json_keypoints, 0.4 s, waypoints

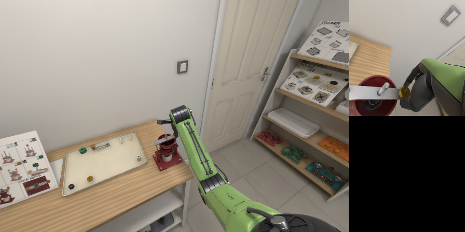R 612 -299 1049, -1 0 -100, 89 -45 0, 14, tips 12 26 124, 18 66 125, 7 45 69, -10 42 61. Base. Camera 127 -40 1581, 71 -36 -61, -46 -89 0
{"arm": {"points": [613.1, -299.1, 1169.3, 597.2, -291.5, 1049.4, 627.8, -307.2, 1049.3], "thumb": [12.2, 25.8, 123.8], "index": [18.4, 65.6, 125.1], "middle": [6.6, 44.8, 69.3], "ring": [-10.1, 42.0, 61.3]}, "base": [0.0, 0.0, 0.000]}

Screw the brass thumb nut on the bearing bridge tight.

{"arm": {"points": [613.1, -299.3, 1169.7, 601.2, -293.8, 1049.7, 623.7, -305.3, 1049.6], "thumb": [-1.1, 32.7, 124.0], "index": [30.9, 58.9, 125.3], "middle": [6.6, 44.8, 68.5], "ring": [-10.0, 42.0, 61.4]}}
